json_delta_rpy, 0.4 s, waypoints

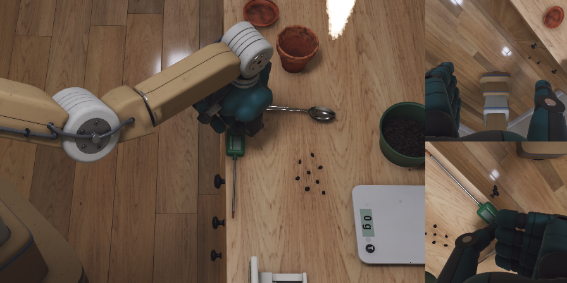R 580 -459 54, -1 1 -100, 0 100 1, 0, tips 0 0 180, 43 9 145, 14 9 145, -14 9 145, -43 9 145. L 684 -9 303, 0 0 -100, 0 -100 0, 156, tips 0 97 180, 43 -93 183, 14 -93 183, -14 -93 183, -43 -93 183. Camera -8 -938 1335, 36 33 -87, 71 -71 2

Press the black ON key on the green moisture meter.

{"right": {"position": {"x": 0.7, "y": -0.3, "z": -9.4}, "rotation": {"roll": -0.1, "pitch": -0.2, "yaw": 0.0}, "thumb": {"thumb_x": 0.0, "thumb_y": 0.1, "thumb_z": 0.5}, "index": {"index_x": 0.0, "index_y": -0.2, "index_z": -0.1}, "middle": {"middle_x": 0.0, "middle_y": 0.0, "middle_z": 0.3}, "ring": {"ring_x": 0.0, "ring_y": 0.0, "ring_z": 0.3}, "little": {"little_x": 0.0, "little_y": -0.2, "little_z": -0.1}}, "left": {"position": {"x": -0.6, "y": 0.3, "z": 0.1}}}
